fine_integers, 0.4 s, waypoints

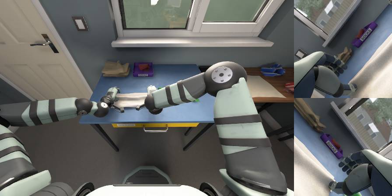R 572 -16 864, 53 2 -85, 85 4 53, 36, tips 13 15 104, 18 64 106, 3 64 106, -11 64 103. L 559 188 863, 53 -3 -85, -84 4 -53, 36, tips 12 -15 105, 17 -64 106, 3 -64 105, -11 -64 102. Base. Head 0 49. Camera 133 2 1327, 66 0 -75, 0 -100 0
57208,-1615,86364,18637,19568,5549,3624,1271,1501,10443,1787,6415,10554,315,6355,10550,-1064,6399,10250,55851,18754,86295,-18665,19542,-5747,3608,1234,-1507,10472,1739,-6373,10565,311,-6378,10514,-1053,-6413,10231,0,0,0,7,8493

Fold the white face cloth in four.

55640,-1438,87633,19702,20692,3825,3157,1274,1739,10444,1787,6115,10504,315,6205,10500,-1064,6199,10250,54456,18567,87324,-19724,20728,-3931,3141,1238,-1744,10472,1739,-6073,10515,311,-6228,10514,-1053,-6213,10231,14,-8,-1,15,8495
